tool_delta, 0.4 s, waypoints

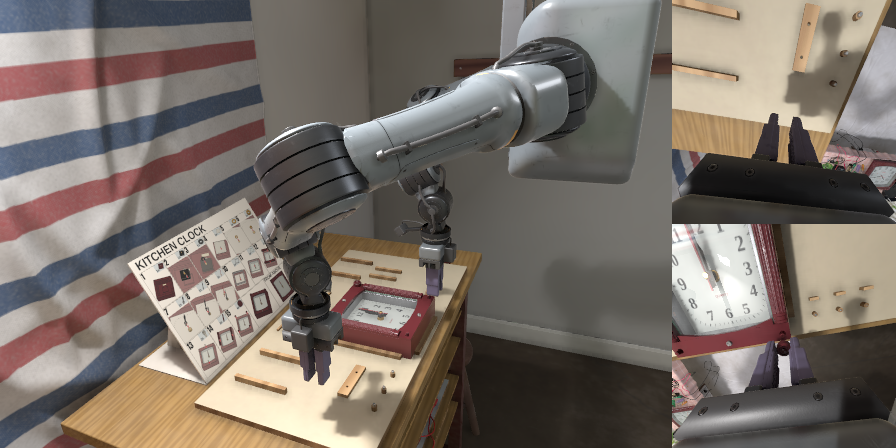R 198 600 1054, 0 100 -1, 44 1 90, 19. L -70 582 739, 0 100 0, 90 0 -43, 18. Base. Camera 697, -2 37 93, 100 6 0

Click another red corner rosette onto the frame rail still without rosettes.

R508500502499500500481 L500500500
